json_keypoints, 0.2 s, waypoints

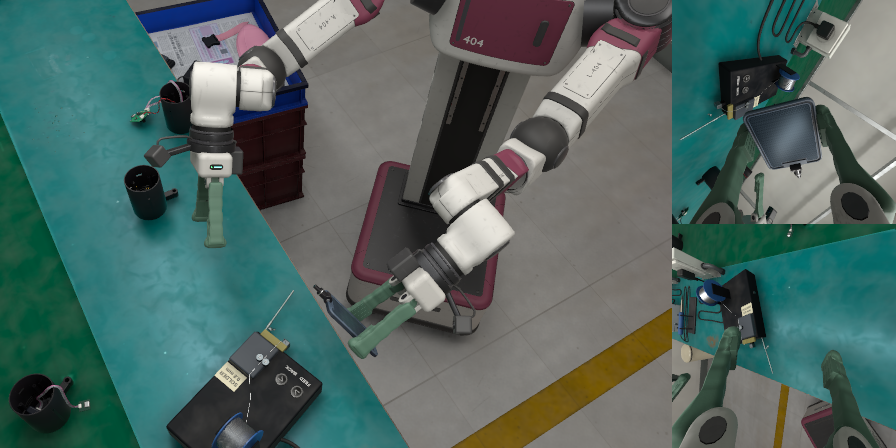R 575 -380 153, 59 10 -80, -67 -50 -56, 100. L 693 -122 184, 63 -61 -47, 73 27 63, 72. Camera 1068 -109 976, -56 -9 -83, -25 97 6
{"right": {"points": [503.7, -392.1, 249.3, 614.6, -349.9, 186.7, 534.7, -409.4, 119.9]}, "left": {"points": [616.5, -48.2, 241.0, 726.0, -109.5, 213.5, 659.3, -133.9, 155.4]}}

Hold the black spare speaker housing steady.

{"right": {"points": [496.5, -427.2, 254.7, 595.7, -383.7, 175.6, 514.1, -455.3, 124.7]}, "left": {"points": [613.6, -48.4, 240.4, 718.8, -107.7, 201.1, 653.8, -137.9, 159.8]}}
